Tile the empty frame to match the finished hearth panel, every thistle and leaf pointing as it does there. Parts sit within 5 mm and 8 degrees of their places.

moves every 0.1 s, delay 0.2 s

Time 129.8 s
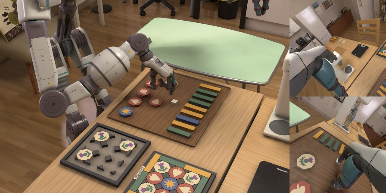C536 R516769633500600500587500450042t521515653i521601655m509554592e399756587 L590660611500600500435499576119t522514652i530370654m506370654e577681716

R520501544e532506530
R516503536e524504524
R509504521
R503505508500500499500
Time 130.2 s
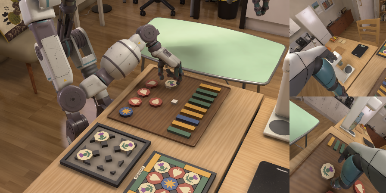C536 R525770653500600500587500450042t521515653i521601655m509554592e415760601 L590660611500600500435499576119t522514652i530370654m506370654e577681716

hold
hold
hold
hold
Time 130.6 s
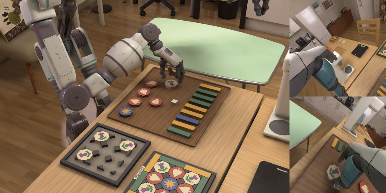C536 R527772657501600500587499450042t521515653i521601655m509554592e418760604 L590660611500600500435499576119t522514652i530370654m506370654e577681716

R500506501500501500500
R500512502500501501500
R500515501
R500513501
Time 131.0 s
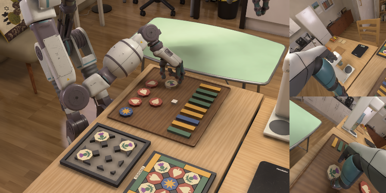C536 R527773657501600500586500449042t521515653i521601655m509554592e417761605 L590660611500600500435499576119t522514652i530370654m506370654e577681716

R499509500
hold
R500500500
hold
